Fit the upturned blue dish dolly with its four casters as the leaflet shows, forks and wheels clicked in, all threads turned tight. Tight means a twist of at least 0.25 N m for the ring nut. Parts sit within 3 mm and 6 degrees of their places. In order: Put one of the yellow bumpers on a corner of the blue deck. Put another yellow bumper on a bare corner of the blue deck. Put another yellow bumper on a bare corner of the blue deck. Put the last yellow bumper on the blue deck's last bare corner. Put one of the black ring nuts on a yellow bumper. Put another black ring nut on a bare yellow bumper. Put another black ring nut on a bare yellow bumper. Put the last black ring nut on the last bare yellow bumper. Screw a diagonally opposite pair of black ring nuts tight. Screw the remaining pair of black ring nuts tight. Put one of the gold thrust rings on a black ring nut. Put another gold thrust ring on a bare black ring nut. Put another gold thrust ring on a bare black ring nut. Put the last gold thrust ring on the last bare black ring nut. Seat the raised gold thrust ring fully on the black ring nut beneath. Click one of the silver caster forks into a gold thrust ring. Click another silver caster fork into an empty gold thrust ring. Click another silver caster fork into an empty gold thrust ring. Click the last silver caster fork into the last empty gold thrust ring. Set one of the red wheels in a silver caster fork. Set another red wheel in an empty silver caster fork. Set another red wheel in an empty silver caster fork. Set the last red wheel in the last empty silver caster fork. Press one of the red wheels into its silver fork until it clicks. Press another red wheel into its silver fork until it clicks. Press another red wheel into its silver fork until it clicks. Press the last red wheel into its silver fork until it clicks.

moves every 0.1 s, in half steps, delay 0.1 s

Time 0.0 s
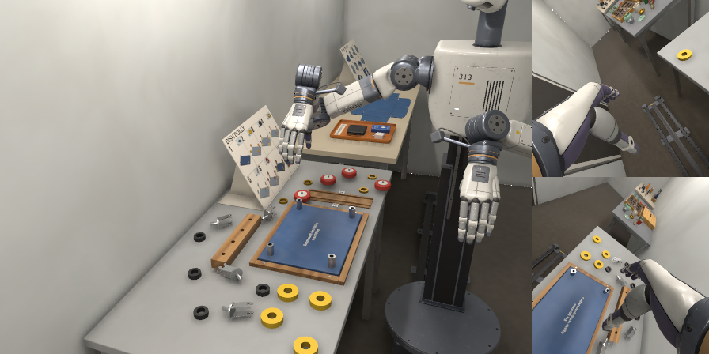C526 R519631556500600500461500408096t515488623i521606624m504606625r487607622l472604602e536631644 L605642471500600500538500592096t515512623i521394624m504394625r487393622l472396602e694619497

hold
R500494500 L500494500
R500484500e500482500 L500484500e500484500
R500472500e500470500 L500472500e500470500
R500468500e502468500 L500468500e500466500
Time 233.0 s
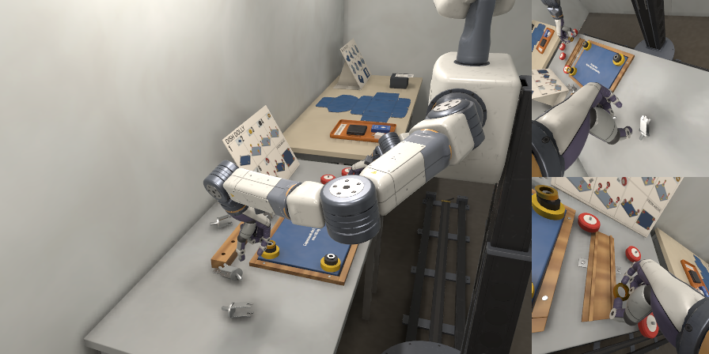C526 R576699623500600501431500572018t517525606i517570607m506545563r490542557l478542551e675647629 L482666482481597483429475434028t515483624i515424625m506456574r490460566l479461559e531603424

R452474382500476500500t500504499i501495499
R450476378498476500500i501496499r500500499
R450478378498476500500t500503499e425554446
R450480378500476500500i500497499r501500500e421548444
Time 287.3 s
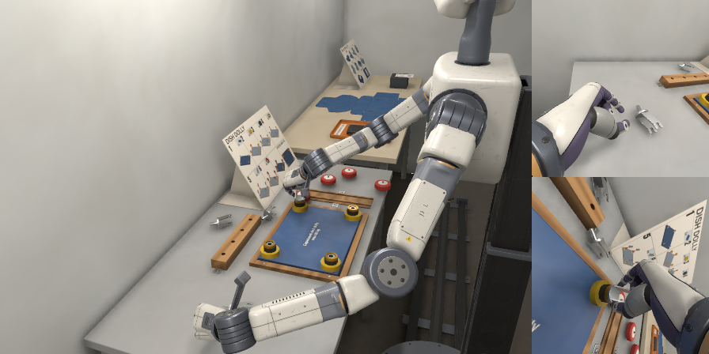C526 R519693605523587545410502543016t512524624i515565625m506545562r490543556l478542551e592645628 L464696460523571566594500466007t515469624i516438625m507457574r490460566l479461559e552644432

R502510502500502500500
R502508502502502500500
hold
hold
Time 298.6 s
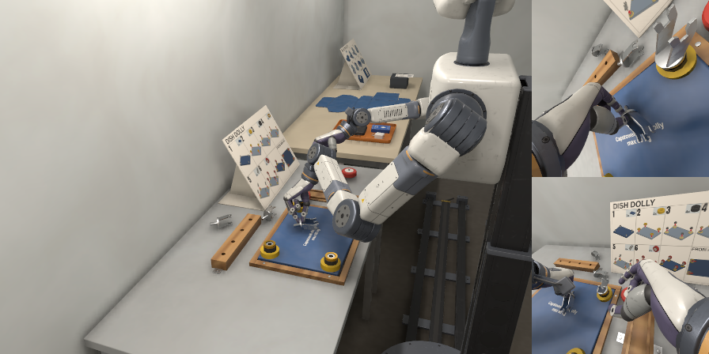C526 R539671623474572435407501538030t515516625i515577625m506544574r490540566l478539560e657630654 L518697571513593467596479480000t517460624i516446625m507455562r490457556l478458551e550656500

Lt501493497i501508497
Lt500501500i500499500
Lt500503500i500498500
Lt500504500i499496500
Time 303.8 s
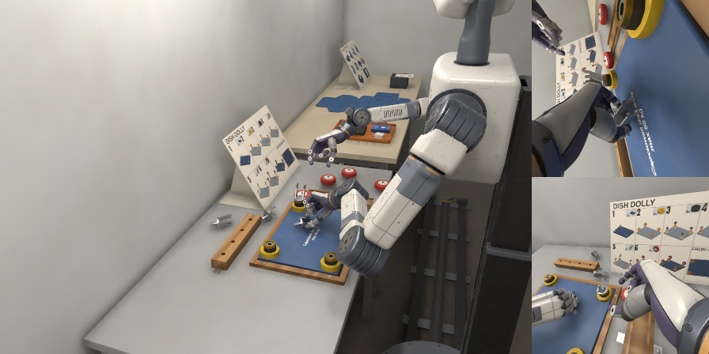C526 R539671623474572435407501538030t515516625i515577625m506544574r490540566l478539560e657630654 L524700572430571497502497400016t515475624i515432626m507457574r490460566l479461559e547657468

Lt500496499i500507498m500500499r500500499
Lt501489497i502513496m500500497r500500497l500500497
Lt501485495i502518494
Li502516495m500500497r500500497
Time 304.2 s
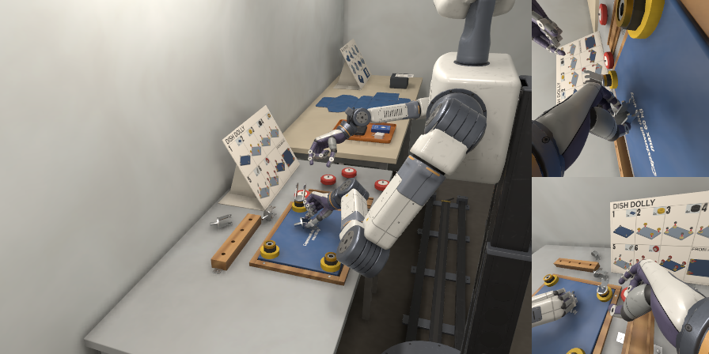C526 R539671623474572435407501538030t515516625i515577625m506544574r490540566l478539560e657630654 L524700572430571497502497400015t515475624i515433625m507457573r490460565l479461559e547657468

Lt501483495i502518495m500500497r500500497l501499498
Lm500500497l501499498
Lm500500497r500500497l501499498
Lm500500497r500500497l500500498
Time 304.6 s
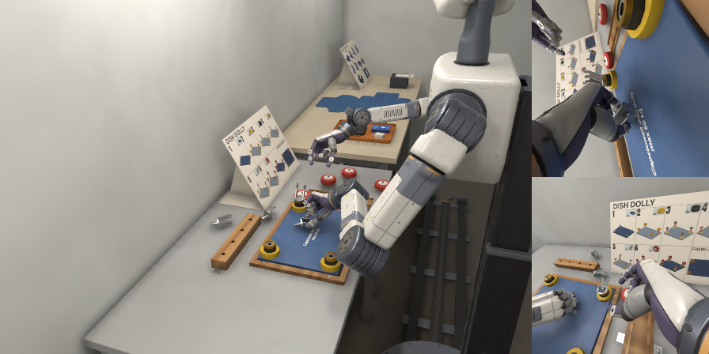C526 R539671623474572435407501538030t515516625i515577625m506544574r490540566l478539560e657630654 L524700572430571497502497400014t515474624i515434625m507456569r490460561l479460555e547657468

hold
L500494500i503517495m500500497r500499497l500500498
L498464498500498498500
L491432493503492492500
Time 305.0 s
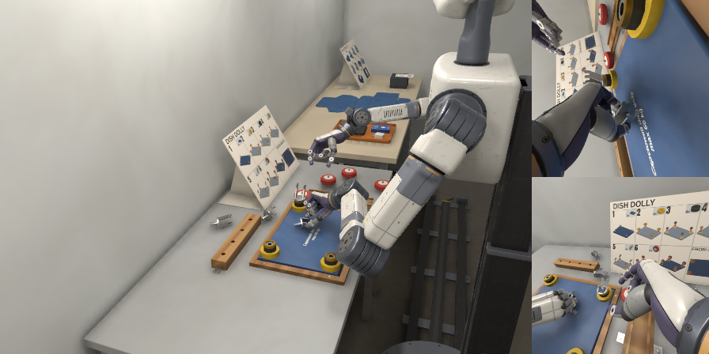C526 R539671623474572435407501538030t515516625i515577625m506544574r490540566l478539560e657630654 L524700572430572497502497400014t515474624i515434625m507456566r491460558l479460553e547657468

L472416477505474472500m500499498r499499499l500499499
L450420457509456451500e469476491
L438432443515444437500e472476481
L434442439521442436500r500498499e481480472
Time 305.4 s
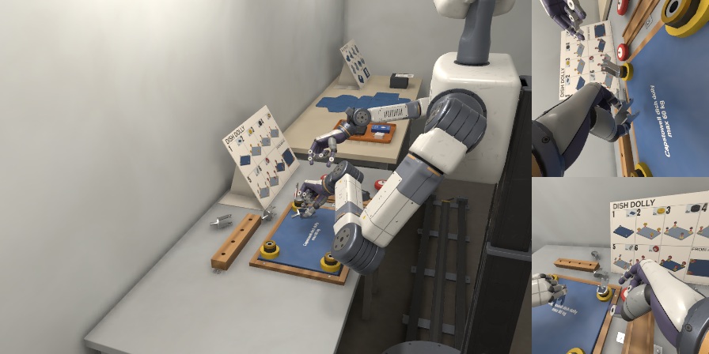C526 R539670623474572435407501538030t515516625i515577625m506544574r490540566l478539560e657630654 L520687568444582490517499401015t515474624i516434625m507456563r490459557l479459551e543654467

L434452437529440437500e494486463
L436460435532440441500
L437474433538440446500
L437484431543440450500
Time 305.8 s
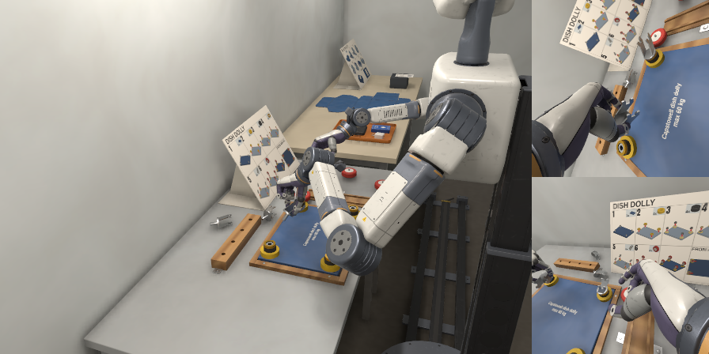C526 R539671623474572435407501538030t515516625i515577625m506544574r490540566l478539560e657630654 L509678556487599492553500415015t515474624i516434625m507455563r490457556l478458551e541651461

L437496429549440455500
L441504427553442459500
L449514434550446467500
L457522445545454475500
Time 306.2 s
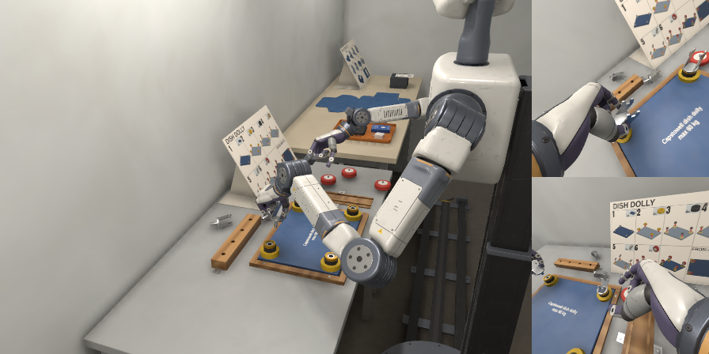C526 R539671623474572435407501538030t515516625i515577625m506544574r490540566l478539560e657630654 L498676545516596524582501442015t515474624i516434625m507455563r490457556l478458551e549652449

L475534469530470485500
L489542491513486493500
L500532504
hold
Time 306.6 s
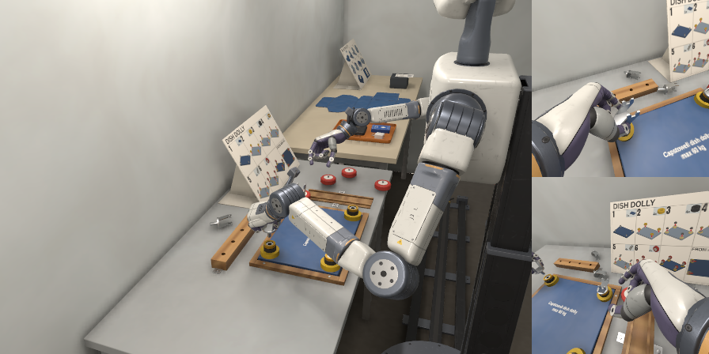C526 R539670623474572435407501538030t515516625i515577625m506544574r490540566l478539560e657630654 L492681538520586547592500462015t515474624i516434625m507455563r490457556l478458551e558655443

Lt503483496
hold
hold
L500500500
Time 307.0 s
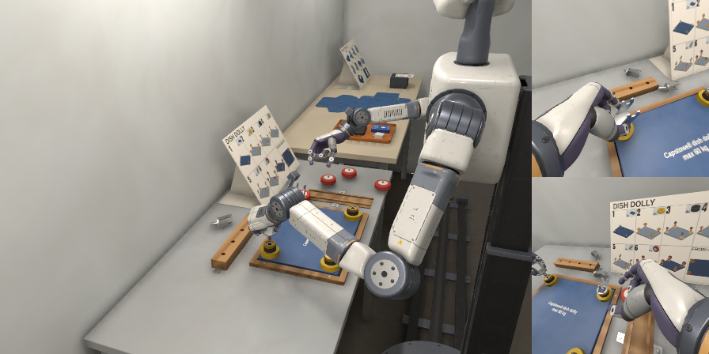C526 R539671623474572435407501538030t515516625i515577625m506544574r490540566l478539560e657630654 L492683539520586547592500462015t515474624i516434625m507455563r490457556l478458551e558656444

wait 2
L500500498
L499500494498500498500
L499504492
L499506494
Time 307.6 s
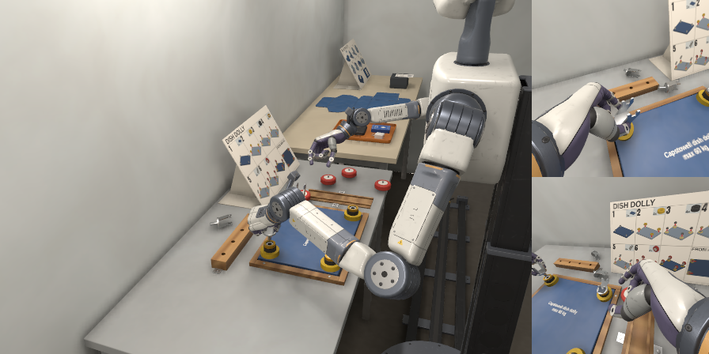C526 R539671623474572435407501538030t515516625i515577625m506544574r490540566l478539560e657630654 L492684538520586547592499462015t516474624i516434625m507455563r490457556l478458551e558656443

L500510498
L500510500
L500512500
L500512500
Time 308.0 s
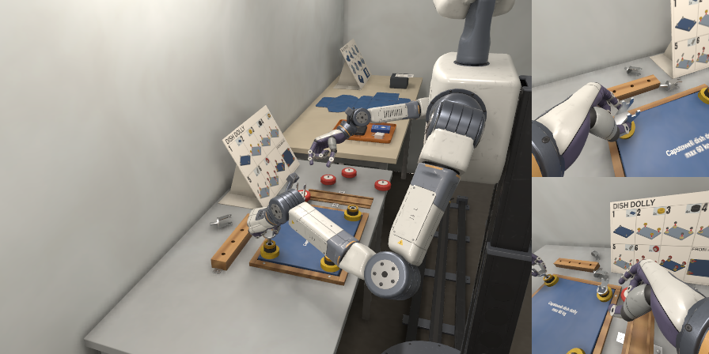C526 R539671623474572435407501538030t515516625i515577625m506544574r490540566l478539560e657630654 L492685538520586546592499462015t516474624i516434625m507455563r490457556l478458551e559656443

L500512500
L500510500
L500510500
L500510500
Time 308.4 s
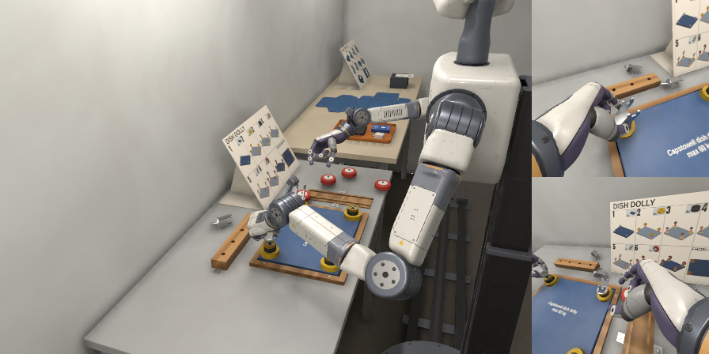C526 R539671623474572435407501538030t515516625i515577625m506544574r490540566l478539560e657630654 L492688538520586546592499462015t516474624i516434625m507455563r490457556l478458551e559656443

L500512500
L500512500
L500512500
L500512500
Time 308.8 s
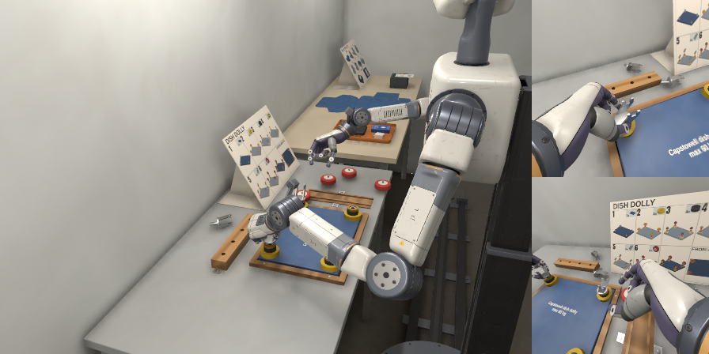C526 R539671623474572435407501538030t515516625i515577625m506544574r490540566l478539560e657630654 L492690538520586546592499462015t516474624i516434625m507455563r490457556l478458551e560657444

L500508500
L500504500
hold
hold
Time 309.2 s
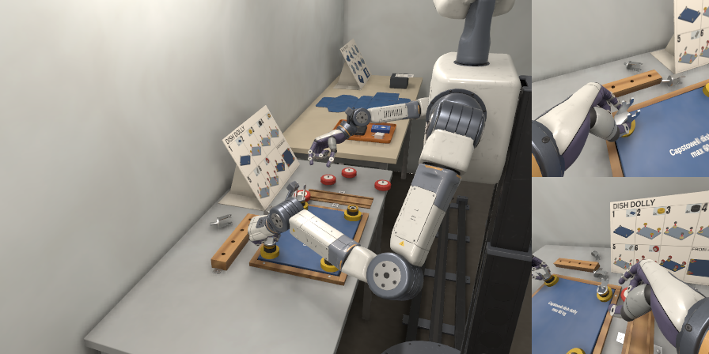C526 R539671623474572435407501538030t515516625i515577625m506544574r490540566l478539560e657630654 L492692538520586546592499462015t516474624i516434625m507455563r490457556l478458551e560657444

L500508500500504500500
L500514500500508500500
L500518500
L500522500
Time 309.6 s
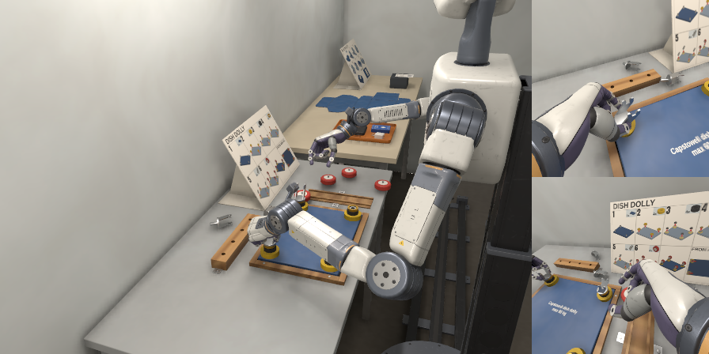C526 R539670623474572435407501538030t515516625i515577625m506544574r490540566l478539560e657630654 L492692538521586546591499459015t517474624i516434625m507455563r490457556l478458551e559656444

L502526500
L502530500
R496502502500500500500 L502534500
L502536500
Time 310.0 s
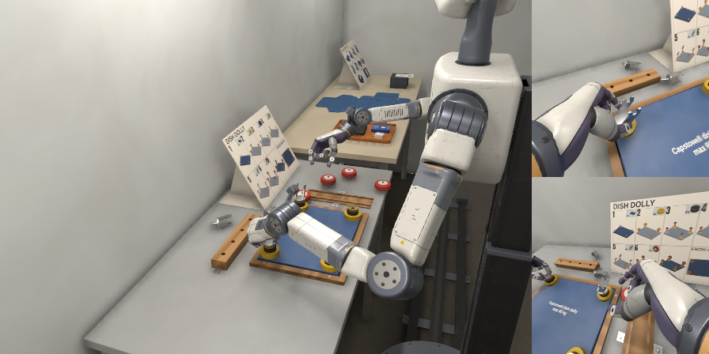C526 R540670623474572435407500538030t515516625i515577625m506544574r490540566l478539560e657630654 L492693538521586547591500459015t519475624i516435625m507455563r490457556l478458551e559656444

hold
L504530498
L504516500
L504502500
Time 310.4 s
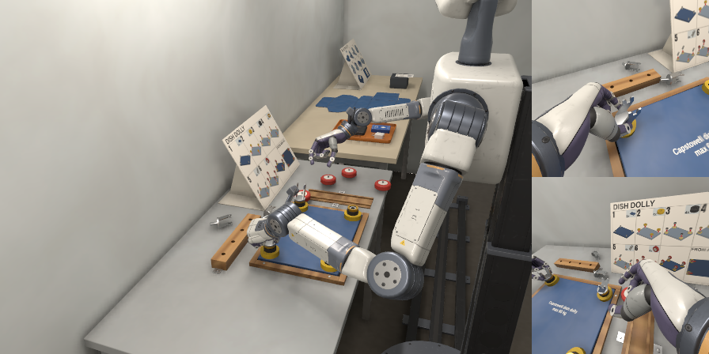C526 R540670623474572435407500538030t515516625i515577625m506544574r490540566l478539560e657630654 L492693538521586547591501459015t519476624i517435625m507455563r490457556l478458551e559656444

L504490500
L504482500
L504484500
L502486500
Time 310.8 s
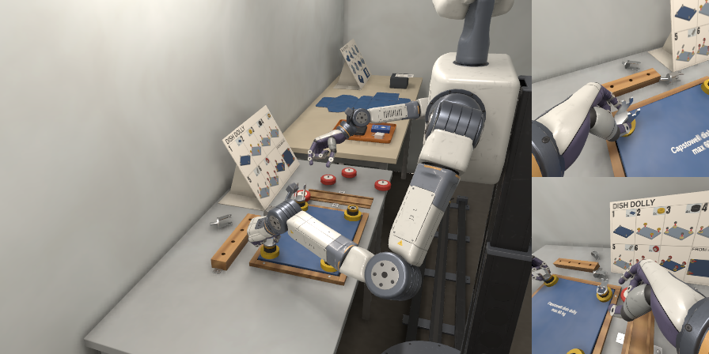C526 R539671623474572435407501538030t515516625i515577625m506544574r490540566l478539560e657630654 L492692538522586545591498459015t516474624i515434625m507455563r490457556l478458551e559656443

Lt502484495i503518494
hold
hold
L502498500500500500500
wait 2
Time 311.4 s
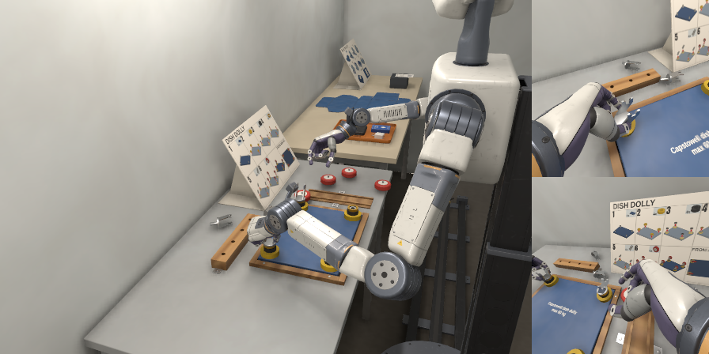C526 R539670623474572435407501538030t515516625i515577625m506544574r490540566l478539560e657630654 L492692538522586545591498459015t516474624i516434625m507455563r490457556l478458551e559656444

hold
Lt501490498i501511497
Lt500498500i500502500
Lt500502500i500498500
Lt500504500i500496500
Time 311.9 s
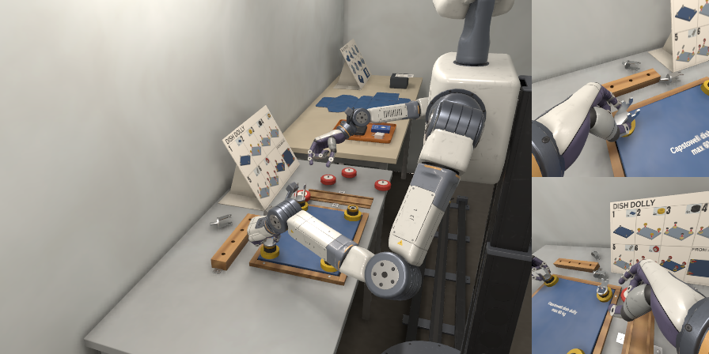C526 R539671623474572435407500538030t515516625i515577625m506544574r490540566l478539560e657630654 L492692538522586545591499459017t516476624i515432626m507455563r490457556l478458551e559656444

Lt501508500i501492500m500500502r500501501l500501501
Lt500508500i500490500m500501506r500501502l500501504
Lt499505500i500493500r500502506l500501503
Li499497500m499500506r500501504l501501506
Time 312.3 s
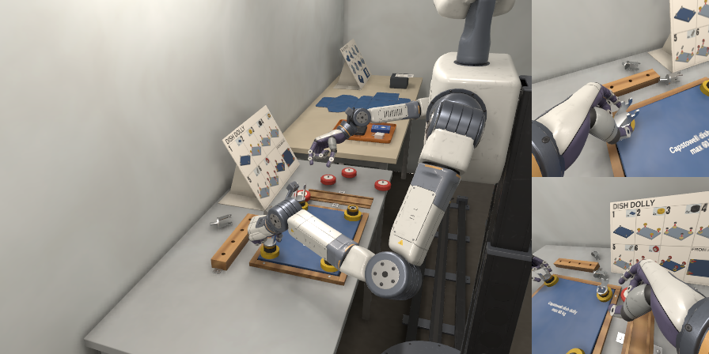C526 R539671623474572435407500538030t515516625i515577625m506544574r490540566l478539560e657630654 L492692538522586545591498459028t516483624i516424626m507456566r490458557l478459553e559656444

Lm499500506r500501506
Lr500501505
Ll500500502
hold
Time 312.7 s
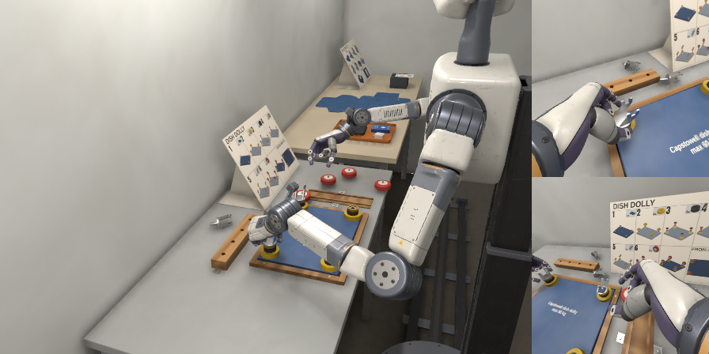C526 R539671623474572435407500538030t515516625i515577625m506544574r490540566l478539560e657630654 L492692538522586545591498459029t515484624i515422626m506456573r490460565l479460558e559656444

L498488496m500500501r500500501l500501501
L494458485
L489426489498508504500
L491404511491526509500
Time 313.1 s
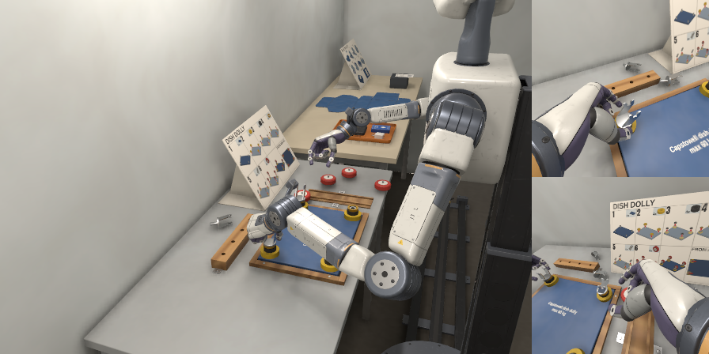C526 R539671623474572435407500538030t515516625i515577625m506544574r490540566l478539560e657630654 L491685536522587545591499458029t515484624i515422626m506457574r490460566l479461559e557654442

L495404544482546514500
L496412572476562520500
L501430587473570523500
L503448591475574528500
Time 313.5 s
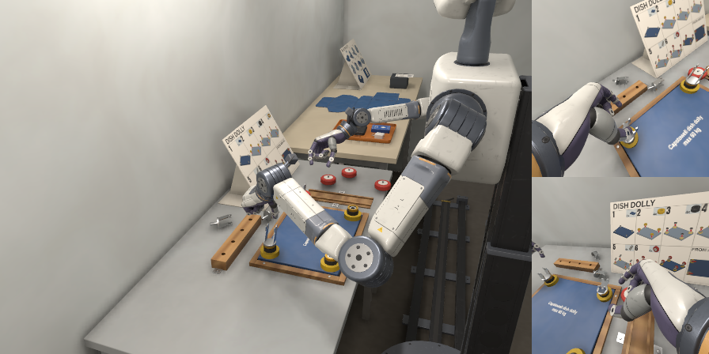C526 R539671623474572435407500538030t515516625i515577625m506544574r490540566l478539560e657630654 L491670544524593527574501433029t515484624i515422626m506457574r490460566l479461559e545648446

L507462589479574532500
L507470587482576534500
L507482587486576537500
L505502585492574537500
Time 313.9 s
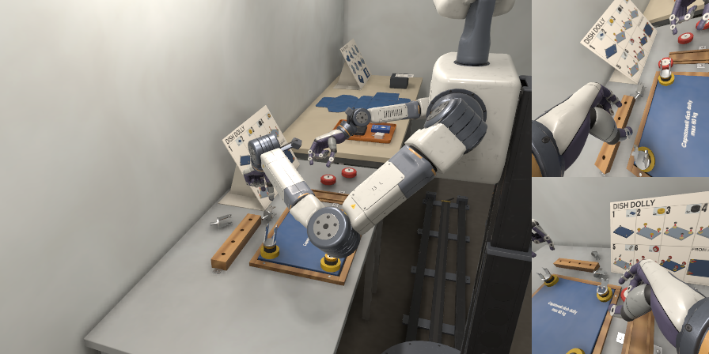C526 R539670623474572435407500538030t515516625i515577625m506544574r490540566l478539560e657630654 L492663562508600503527501404029t515484624i515422626m506457574r490460566l479461559e527639467

R500500500 L507522583496574538500
L510536581500576538500
L508546581506576539500
L506560579512574537500
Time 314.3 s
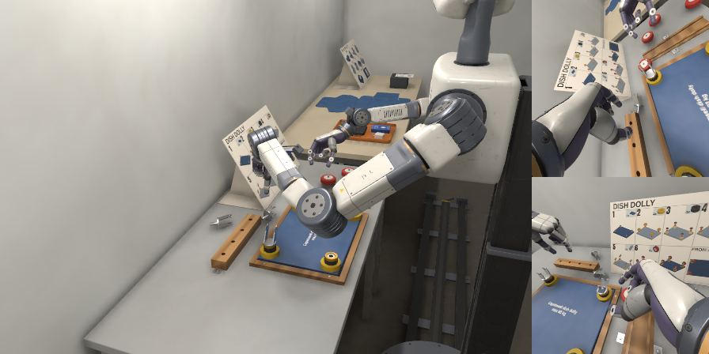C526 R539671623474572435407500538030t515516625i515577625m506544574r490540566l478539560e657630654 L492667576487599502484500401029t515484624i515422626m506457574r490460566l479461559e525636478

L504570575517572534500
L505572567517564530500
L502562555515554526500
L502550540512542519500
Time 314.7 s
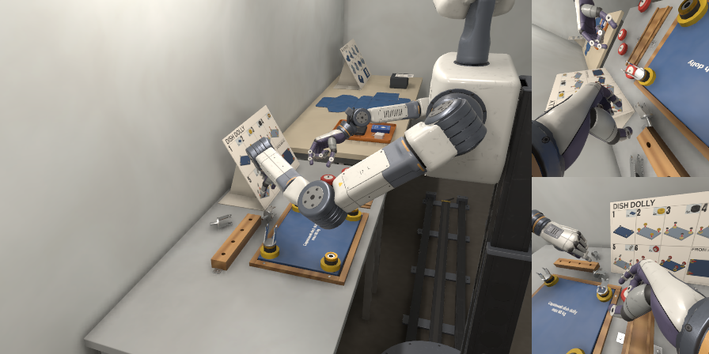C526 R539671623474572435407500538030t515516625i515577625m506544574r490540566l478539560e657630654 L493680591472594521442501418029t515484624i515422626m506457574r490460566l479461559e527638490

L501534528508530515500
L501518514
L502506504502506502500
hold
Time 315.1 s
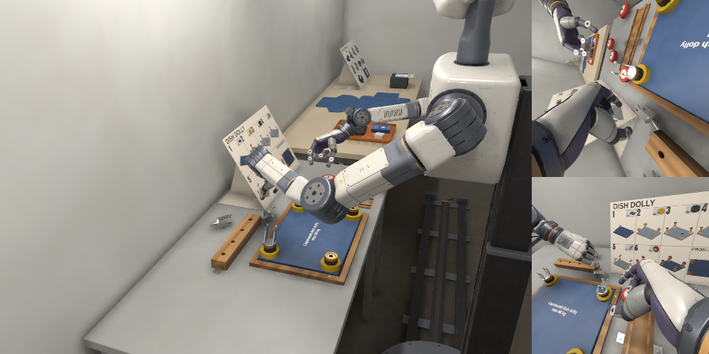C526 R539671623474572435407500538030t515516625i515577625m506544574r490540566l478539560e657630654 L493686596469590531429500429029t515484624i515422626m506457574r490460566l479461559e529639496

L500498498500500500500
hold
L498500500
hold
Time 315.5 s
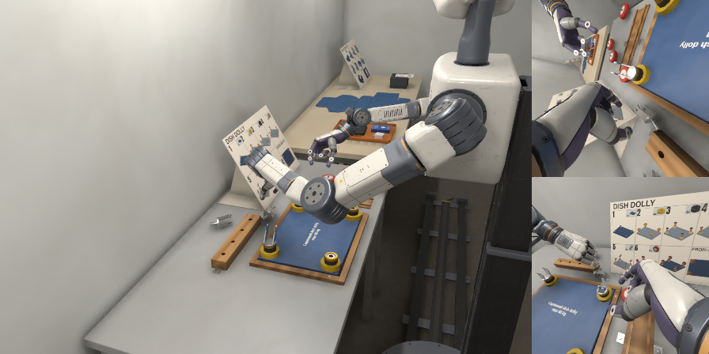C526 R539670623474572435407500538030t515516625i515577625m506544574r490540566l478539560e657630654 L493686596469590531429500430029t515484624i515422626m506457574r490460566l479461559e529639496

hold
L508524485507500507500
L517550470515500514500
L522570458518500518500
L520566462520500520500
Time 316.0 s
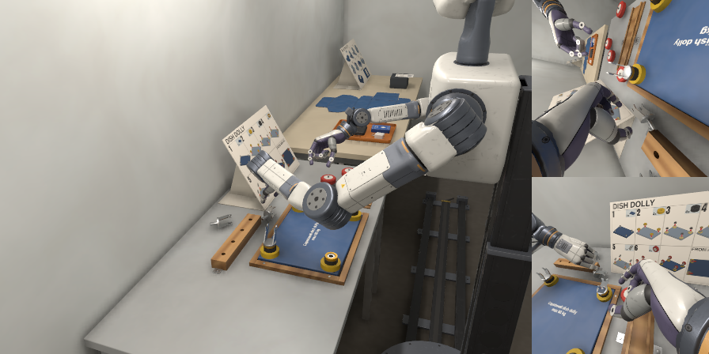C526 R539671623474572435407500538030t515516625i515577625m506544574r490540566l478539560e657630654 L495691593464586536429500430029t515484624i515422626m506457574r490460566l479461559e533645488

L508560477514500516500
L498552496509500509500
L489538509
L489528511
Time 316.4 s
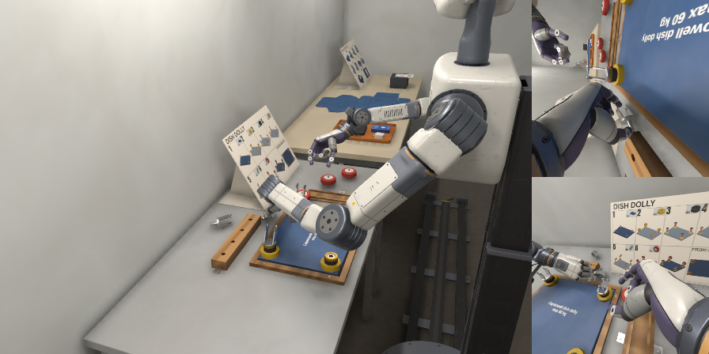C526 R539670623474572435407500538030t515516625i515577625m506544574r490540566l478539560e657630654 L496701589457579543429500430029t515484624i515422626m506457574r490460566l479461559e537650484

L493514507
hold
hold
hold
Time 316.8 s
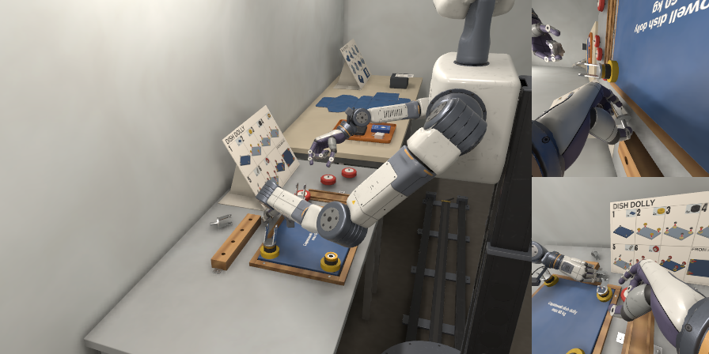C526 R539671623474572435407500538030t515516625i515577625m506544574r490540566l478539560e657630654 L494705591457579544429500430029t515484624i515422626m506457574r490460566l479461559e538651487

hold
Lt500495500i500506500
hold
Lt500495500i500506500
Lt500496500i500506500
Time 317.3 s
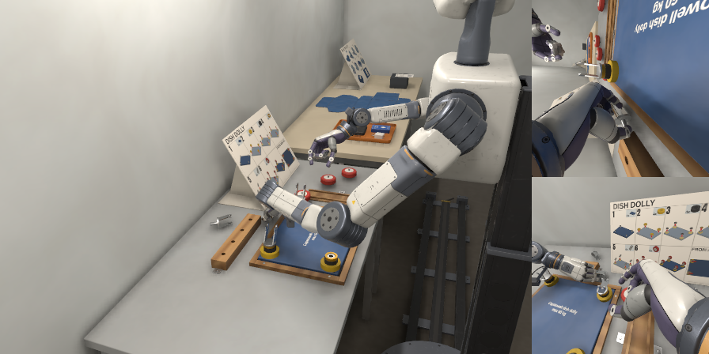C526 R539670623474572435407500538030t515516625i515577625m506544574r490540566l478539560e657630654 L494705590457579544429500430022t515479624i515427626m506457574r490460566l479461559e538651487

Lt500496500i500506500
Lt500496500i500506500
Lt500496500i500507500
Lt500496500i500507500
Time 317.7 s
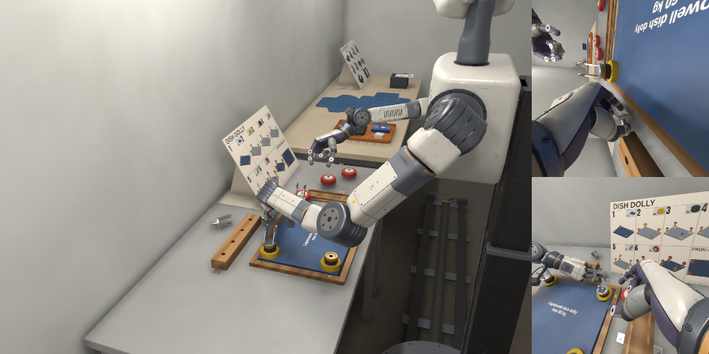C526 R539671623474572435407500538030t515516625i515577625m506544574r490540566l478539560e657630654 L494705590457579544429500430016t515476624i515433626m506457574r490460566l479461559e538651487

Lt500496500i501507500
Lt500495500i501507500
Lt500495500i501507500
Lt500495500i501507500
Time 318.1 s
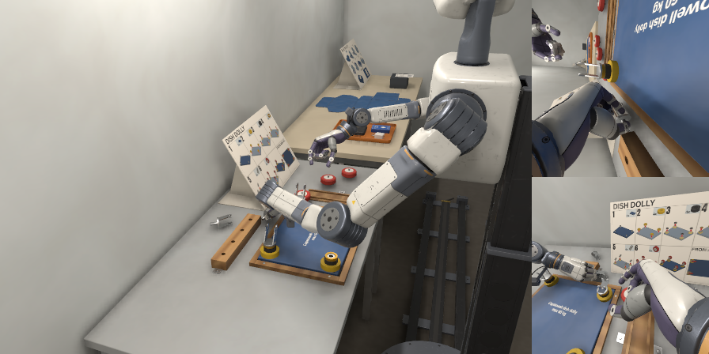C526 R539670623474572435407500538030t515516625i515577625m506544574r490540566l478539560e657630654 L494705590457579544429500430007t515471624i516441626m506456574r490460566l479461559e538651487

Lt500495500i501507499
Lt499495500
Lt500495500i500503499
Lt500495500
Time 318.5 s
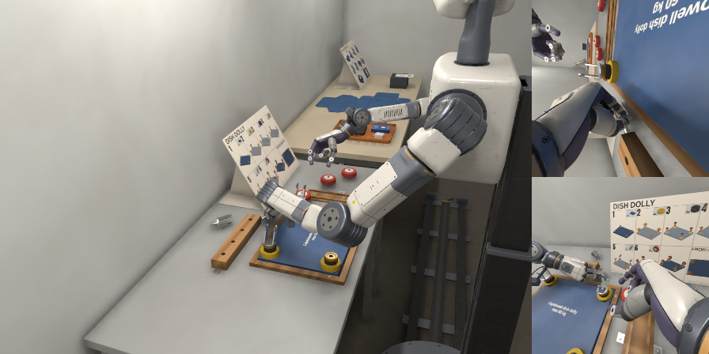C526 R539670623474572435407500538030t515516625i515577625m506544574r490540566l478539560e657630654 L494705591457579544429500430000t515465625i517447626m506456574r490460566l479461559e538651487

Lt500496498i500505498
Lt501489496i502513495m500500498r500500498l500499498
Lt502483493i504520491m500500497r500500497l501500497
Lt501490496i502513495l501499497
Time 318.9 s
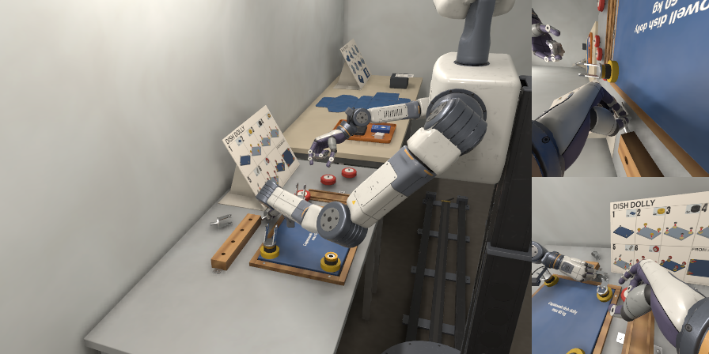C526 R539670623474572435407500538030t515516625i515577625m506544574r490540566l478539560e657630654 L494705590457579543429500430000t515463624i517448625m506456573r490460565l478461558e538651487

Lt501492498i502510497m500500497r500500497l501499497
L500494500m500500497r500500497
L500468498498500498500m500500497l500500498
L503440492497500492500t500491497m500500497r500500497l500500498
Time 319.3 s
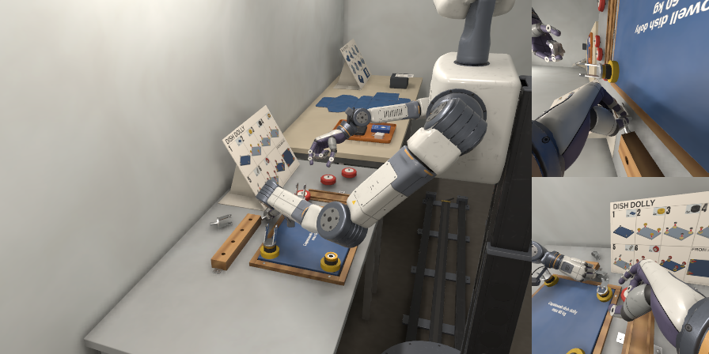C526 R539670623474572435407500538030t515516625i515577625m506544574r490540566l478539560e657630654 L494704590457579543429500430000t516464625i517449626m506456569r490460561l479460555e538651487

L516436478487502472500
L530454461477502451500t501489496i501509496m500500497r500499497l500499498
L537470450468504436500t502487495i501511495m500500497l500499498
L538480448467504432500t503485495i502513494
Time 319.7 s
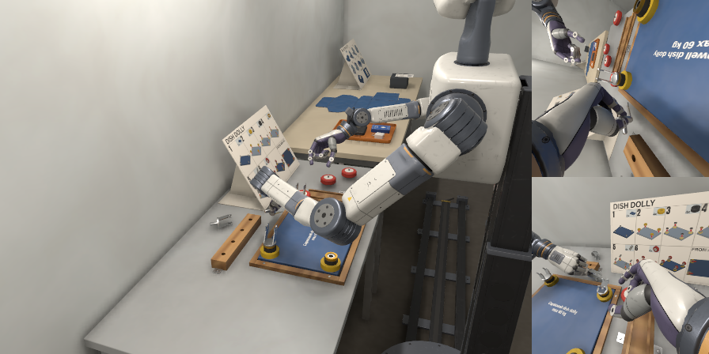C526 R539670623474572435407500538030t515516625i515577625m506544574r490540566l478539560e657630654 L500694584480593532429510430000t514464624i517449625m506456566r491459558l479459552e532645485

L537482450467504434500t503484494i503516493m501499498r499499499
L535484451468504436500t503482494i503518492m500499498r499499499l500499499
L533484455472504441500t503480493i503520491
L530488461475504447500r500499499
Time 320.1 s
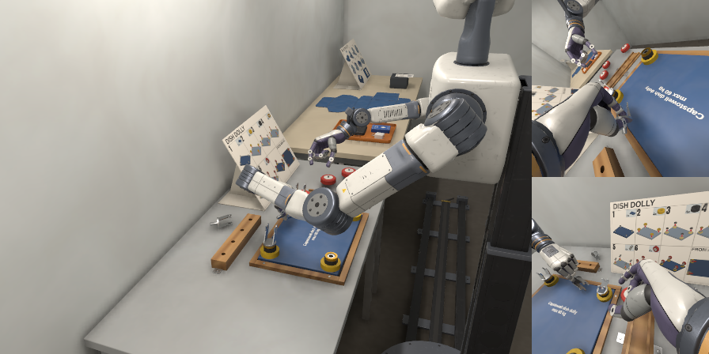C526 R539671623474572435407500538030t515516625i515577625m506544574r490540566l478539560e657630654 L508691573521597513434523428000t514463624i517449625m506455563r490458557l478458551e529641490

L528490463477502453500t504481493
L525494468478502458500r500498499
L521506472481502466500
L516518480487502474500
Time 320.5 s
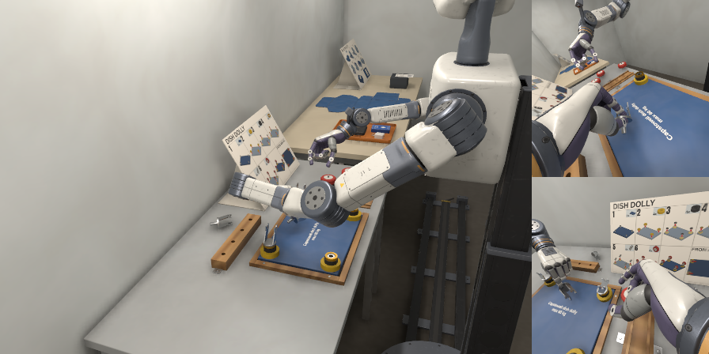C526 R539671623474572435407500538030t515516625i515577625m506544574r490540566l478539560e657630654 L513689567545589500440530425000t514463624i517449625m506455563r490457556l478458551e529640494

L509530489492502485500
L503536494
L500532500
L500524500
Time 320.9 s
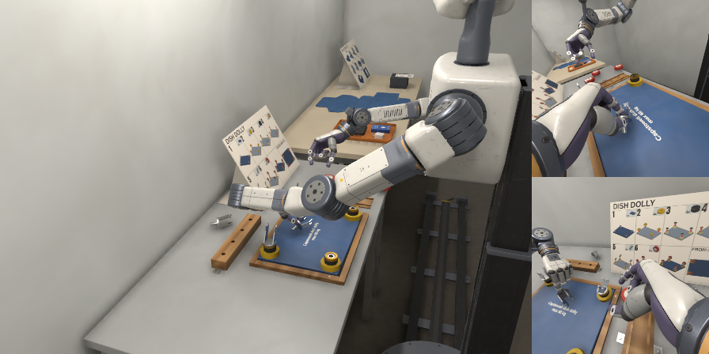C526 R539671623474572435407500538030t515516625i515577625m506544574r490540566l478539560e657630654 L515695565553585495443532424000t514463624i517449625m506455563r490457556l478458551e530638500

hold
L500506500
L500502500
hold
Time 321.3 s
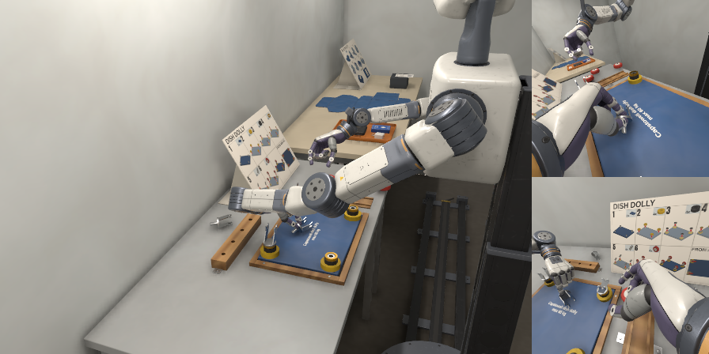C526 R539670623474572435407500538030t515516625i515577625m506544574r490540566l478539560e657630654 L515697565553585495443532424000t514463624i517449625m506455563r490457556l478458551e530638502

hold
Re501514490
Re505540472 Lt505481493
Re505564454
Re502576442
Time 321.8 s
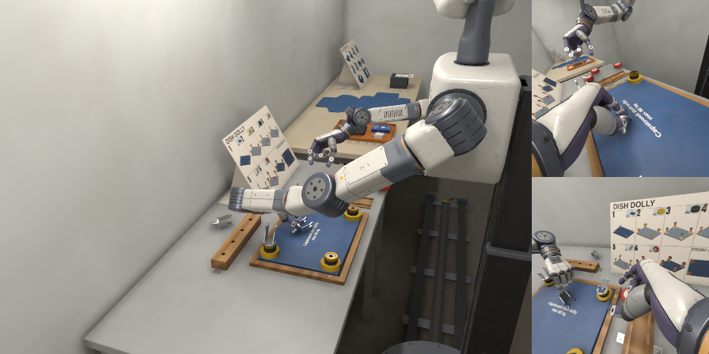C526 R539670623474572435407500538030t515516625i515577625m506544574r490540566l478539560e657633652 L515697565553585495443531424000t514463624i517449625m506455563r490457556l478458551e530638502

Re497576435
Re489574430
Re483572428
Re476568423
